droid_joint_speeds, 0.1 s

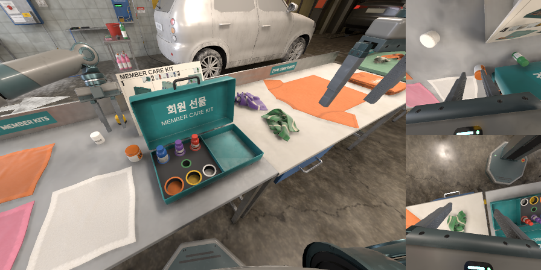R joints -4 121 27 113 -53 96 -147, 410 -439 1161, 0 0 -100, 0 100 0, 128. L joints 100 43 -95 80 117 -106 -120, 598 296 976, -38 -13 -92, 33 -94 0, 44. Torso joints 622. Base. Head -7 45. Camera 135 -10 1350, 70 -9 -71, -12 -99 0

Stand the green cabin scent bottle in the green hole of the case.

[0.00, 0.00, 0.00, 0.00, 0.00, 0.00, 0.00, 0.00, -0.01, -0.07, 0.01, -0.02, 0.01, 0.02, 0.04, 0.65, 0.000, 0.000, 0.000, 0.00, 0.00, 0.00]
